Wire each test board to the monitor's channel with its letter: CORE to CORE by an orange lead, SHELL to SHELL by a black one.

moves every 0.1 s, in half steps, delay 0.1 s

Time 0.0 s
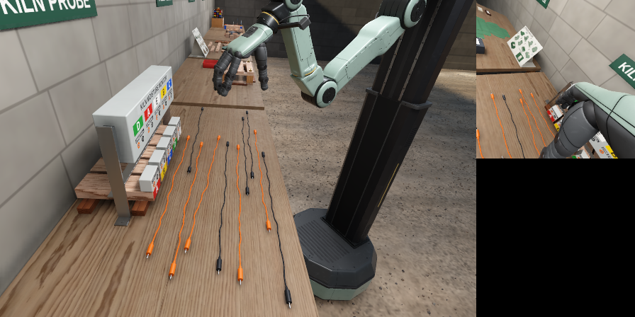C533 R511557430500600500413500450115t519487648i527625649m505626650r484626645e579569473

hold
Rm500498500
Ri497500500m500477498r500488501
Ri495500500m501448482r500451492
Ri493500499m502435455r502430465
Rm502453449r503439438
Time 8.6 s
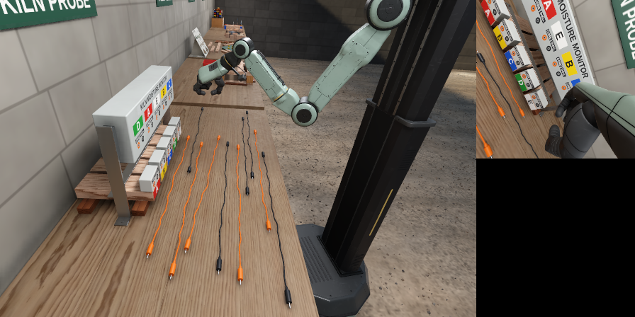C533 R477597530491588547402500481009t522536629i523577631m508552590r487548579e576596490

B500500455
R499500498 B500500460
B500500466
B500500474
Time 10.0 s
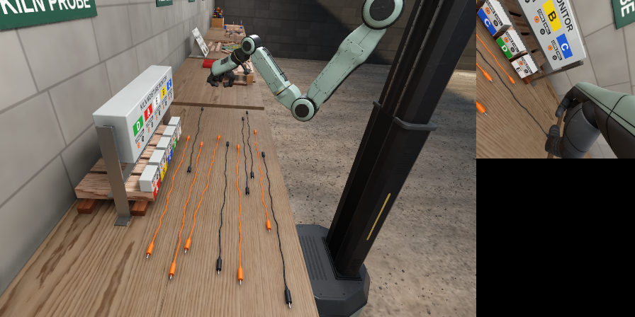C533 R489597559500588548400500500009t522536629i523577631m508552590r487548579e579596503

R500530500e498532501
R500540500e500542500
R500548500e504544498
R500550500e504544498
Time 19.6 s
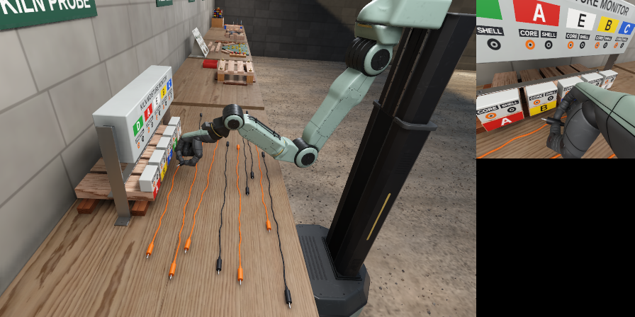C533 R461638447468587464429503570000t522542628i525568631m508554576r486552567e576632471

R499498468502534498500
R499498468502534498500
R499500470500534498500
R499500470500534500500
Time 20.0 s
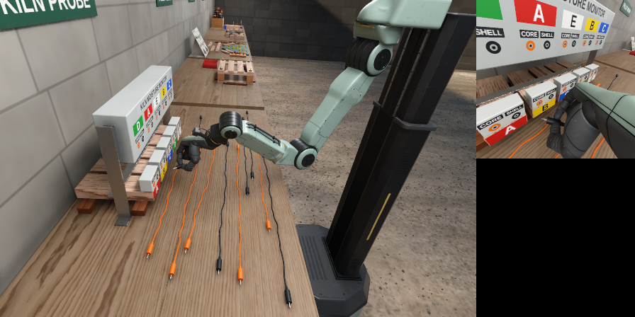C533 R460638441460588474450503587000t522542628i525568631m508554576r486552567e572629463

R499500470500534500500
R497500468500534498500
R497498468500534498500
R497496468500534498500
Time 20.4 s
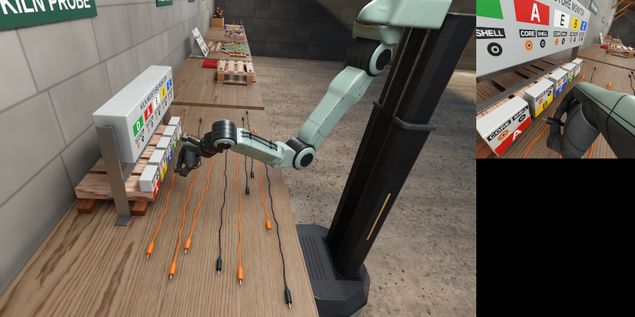C533 R460638434455588485475503597000t522542628i525568631m508554576r486552567e567623454

R497496472500534498500
R493498474500530498500
R487502478500524498500
R480506485500516498500
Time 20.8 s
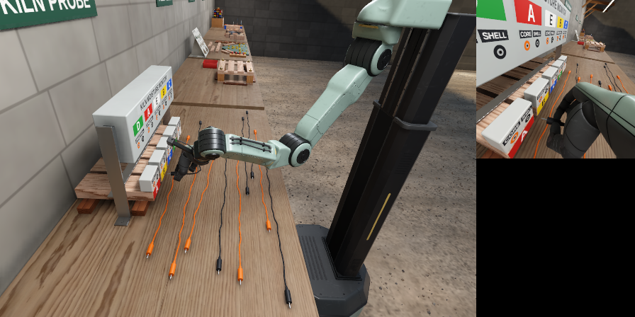C533 R458637428453588497499503600000t522542628i525568631m508554576r486552567e559614445

R478510493500508500500
R482510498t501509496i502491496
R486508500498500500500t500506497i501494497
Rt500505498i501495498
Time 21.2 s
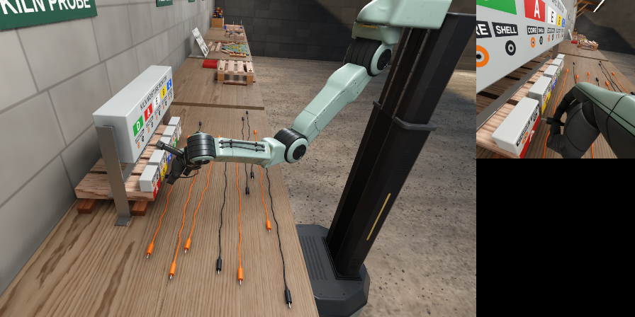C533 R454640427453589500505503600000t522542629i525568631m508554576r486552567e554608441

R498500500500500500500
hold
hold
hold
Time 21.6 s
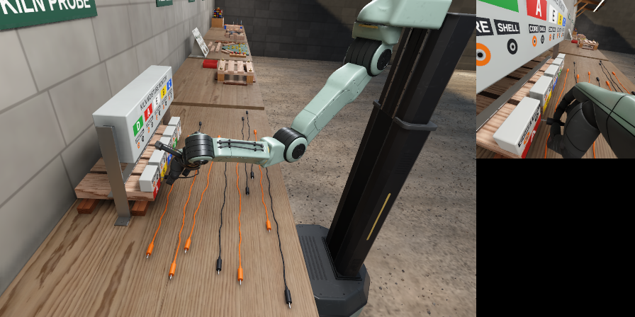C533 R453640427454589499505503600001t521541629i525568631m508554576r486552567e553608441

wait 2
R496502500496510500500t501507497i500493496
R492504500492518500500
R490502500492512500500t501508497i501492496
R488500502i501493496
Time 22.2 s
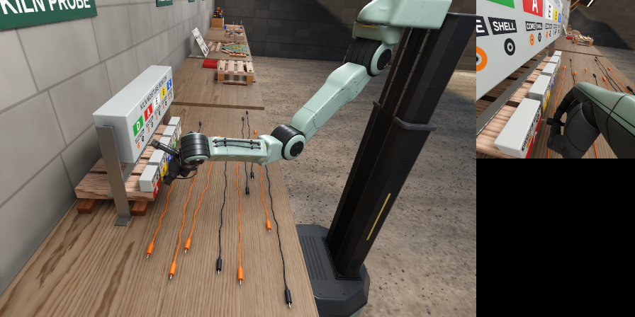C533 R452640427453589500513507599000t521541629i524568631m508554576r486552567e551605440

R488498502
R490498502
R492500500
hold
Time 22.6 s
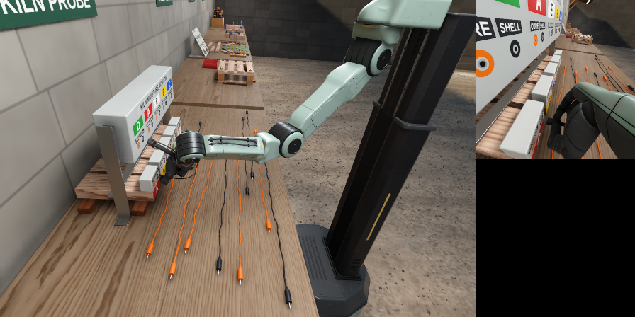C533 R450640427454589499513508599000t521541629i524568631m508554576r486552567e549603440

hold
Rt502508496i501492496
Ri501493497
hold
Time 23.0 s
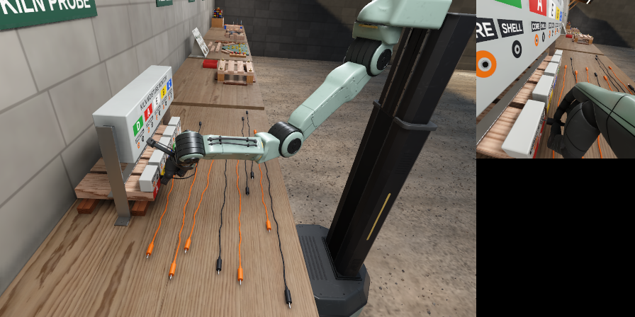C533 R450640427453588499513508599000t521541629i524567631m508554576r486552567e549602440

Rt502509496i501492496
R498498500t502512494i502489494
Rt503513494i503488493
R496498500t503514493i503487493
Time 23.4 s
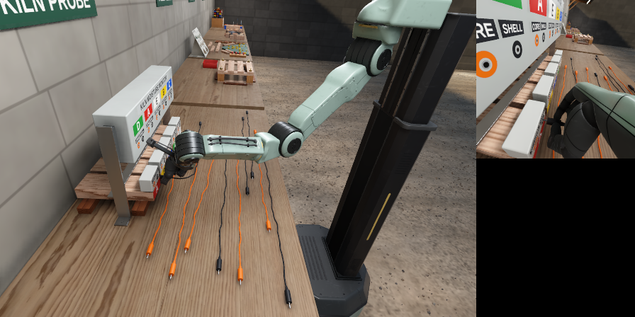C533 R449640427453588499513508599000t521542629i524567631m508554576r486552567e549602440

Rt504517491i503484491
Rt503519490i501482489
Rt504521488i502480487
R496500502t505524486i504478485
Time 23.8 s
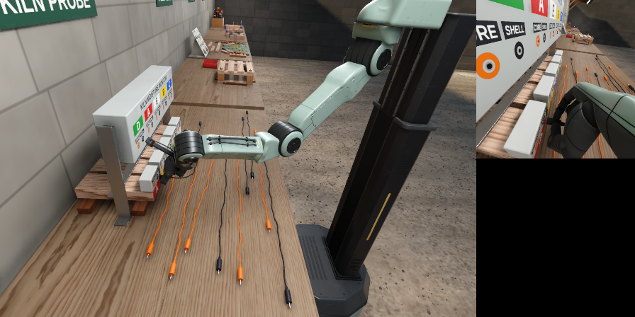C533 R449640427453589499513508599000t521542629i526567631m508554576r486552567e548602440

R494500502t504520489i503481488m500500499r500500499
R492500502t504516492i503485491m500501498r500501498
R492500502t504516491m500500499r500500499
R492500502t504519490i503482489
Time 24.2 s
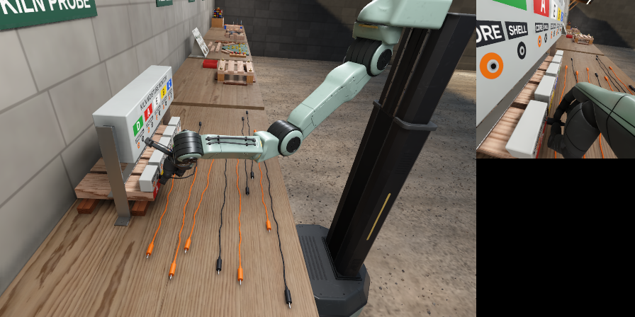C533 R448640427454589499513508599000t521542629i525568631m508555574r486552566e548601440

Rt505521488i503480487m500499501r500500501
Rt506523486i504478485r500500501
Rt506526484i504476483
Ri505476483
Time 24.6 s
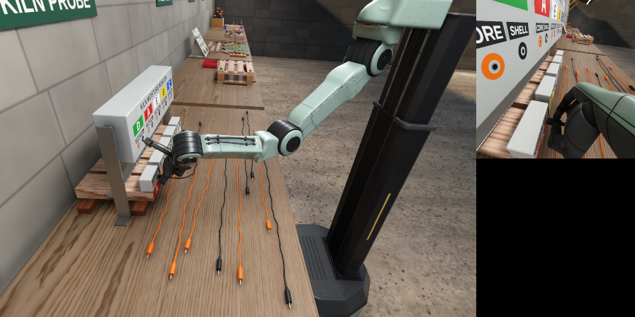C533 R448640427453588499513508599000t520542629i525567631m508554575r486552567e547601440

hold
Rt505520489i504481488
Rt501507497i501493497
R494500502t500499500i501500500
Ri500501500
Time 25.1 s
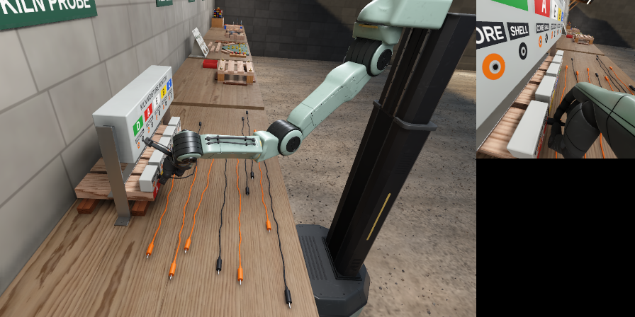C533 R448640427453588499513508599000t520542629i524568631m508554575r486552567e547601440

R496502502t501499500i500501500
R510504500t501499500i500501500
R526506499t503504499i501496498m500499514r501496512
R532508501t503512495i502489494m500499512r501497510
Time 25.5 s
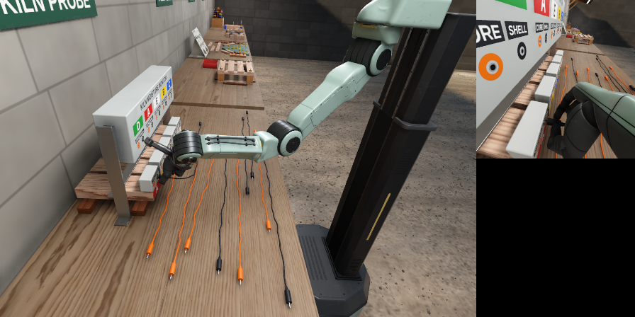C533 R449640427453588499513508599002t520540629i525569632m508554575r486552567e548601440

R526508501t503517492i503485491m500500505r500499504
R514506500t502518491i502485491m500500496r500500497
Rm500500496r500500497
R498496498500500502500i496487492m500500496r500501497
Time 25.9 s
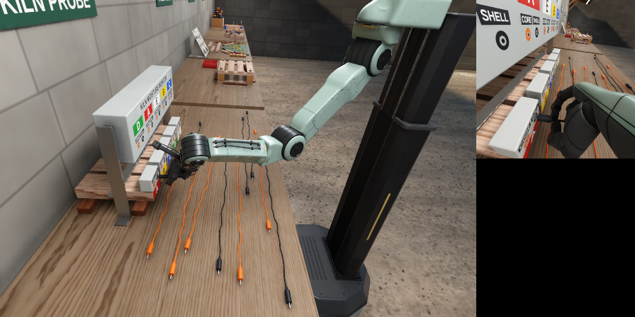C533 R453642427454589499513508599000t523546627i531565630m508553583r487549573e552606441

R496496498t503515492i498485490m500500496r500501497
R494496498t503517491i499483489r500501497
R490496500t504518490i502481488m500500497r500501497
R486496500m500501497
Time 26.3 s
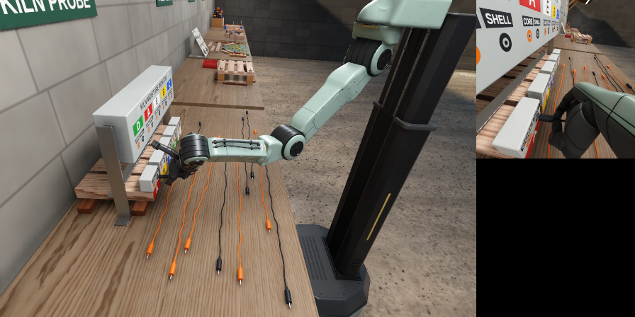C533 R452642427453588500513508599000t521547626i525565630m508553578r487550570e551605441

R482496500r500501498
R478498497m500501499
R474498499
R470496499
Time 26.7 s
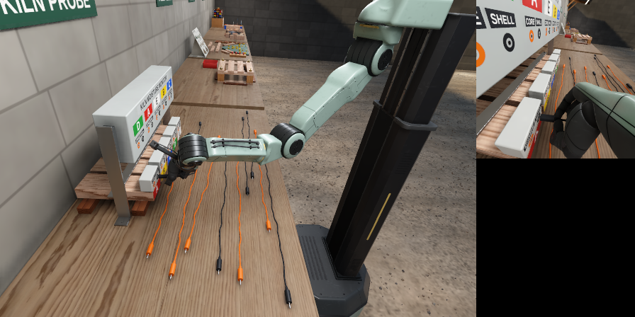C533 R452642427453588500514507599000t519549625i525565630m508554576r487551568e550603440

R466496499
hold
hold
hold
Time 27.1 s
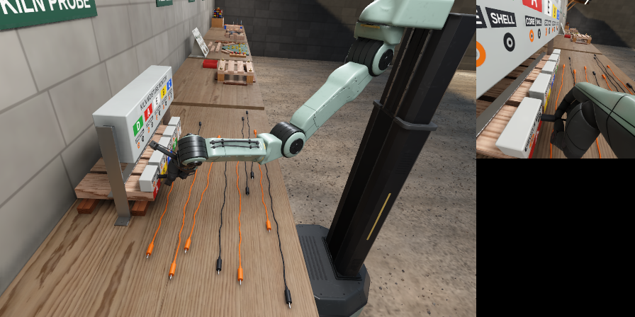C533 R451642427453588500514507599000t519549624i525565630m508554576r487551568e549603440

R466494497
R466494495
hold
R464494497
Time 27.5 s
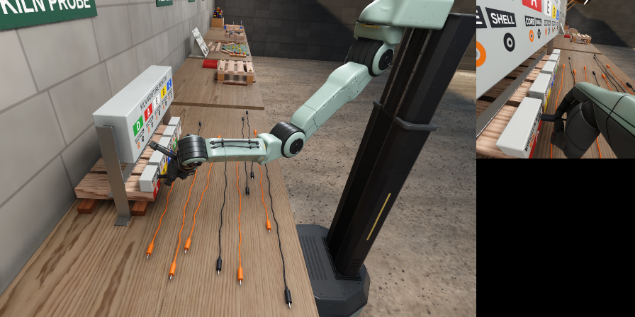C533 R451642427452588500515507599000t519550624i525566630m508554576r487551568e549603440

R462494497
hold
hold
hold
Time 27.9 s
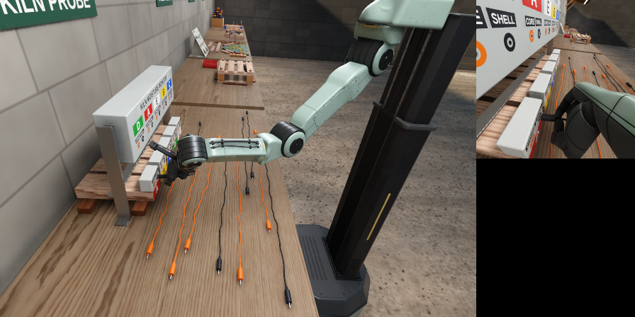C533 R451642427452588501515507599000t519550624i525566630m508554576r487551568e549602440

R472496499t506514494i504480488
R480496499t506508497i503487492m500499503r500499502
R490498500t504496502i500500498m500500507r500497507
R498500500t503488504i499509500m500497510r500499509
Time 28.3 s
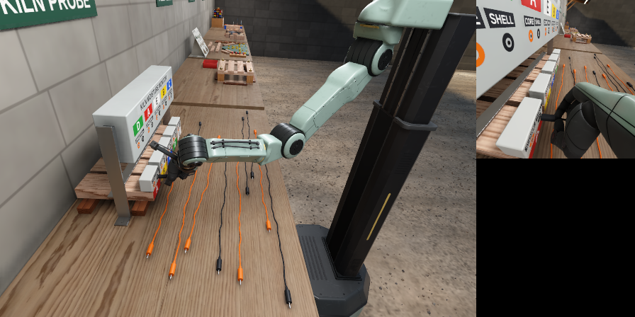C533 R451642427452588500514508599000t519550624i525566630m508553577r487551569e550603440

R502498502t503487504i499511501m500500505r500500508
R504496504t502488504i498510502m500500503r500499506
R506496506t501495502i499504501m500501505
R506496504t500501500i500498500r500499502
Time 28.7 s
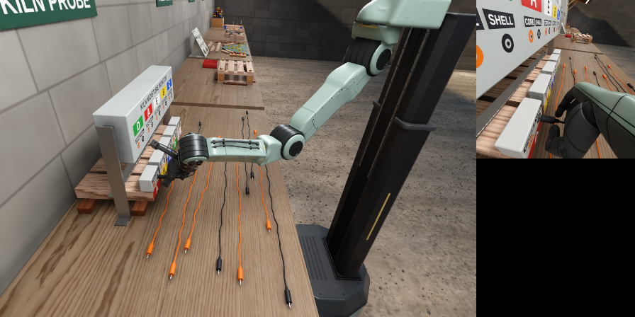C533 R452642427453588499513508599010t522535629i523577631m508553585r487549579e551605441

Rt500505500i501495500
R502500502t500505499i501495500
R500500502i501495500
Ri501495500
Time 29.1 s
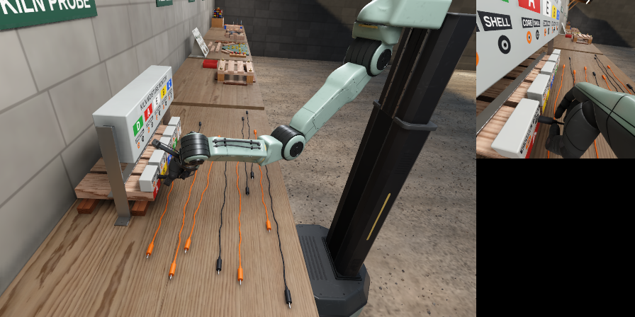C533 R453641428453588499513508599004t523540629i524573631m508553590r487548580e551606441

R498498500t499498500i500495500
R496500500t500496500i500495500
R494500498i500495500
R490500498i500495500
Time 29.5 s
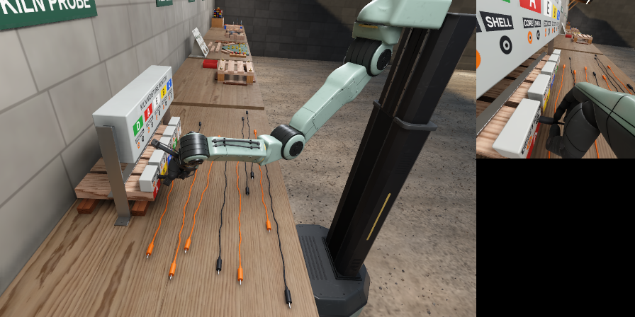C533 R452641427453588499513508599003t522538628i525567631m508553590r487548580e551605441

R488500498t501507498i501496497m500500499r500500499
R488500498t501514495i502490493m500500496r500500497
R486500498t503521490i504484488r500500496
R482500498t503521490i504481487m500500496
